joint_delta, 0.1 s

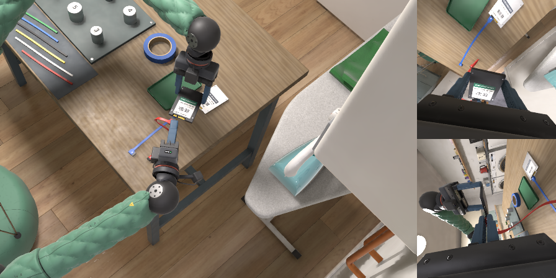R joints 75 -20 -63 61 -43 57 -158, 611 592 225, -61 80 -1, 1 0 -100, 5. L joints 14 119 -15 100 131 -79 113, 576 694 235, 11 -24 -96, 92 38 1, 69. Torso joints 477. Camera 1053 127 1438, -26 37 -89, 72 69 8

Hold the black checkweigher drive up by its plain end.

R498494503492503505495495 L500500500500500500500490
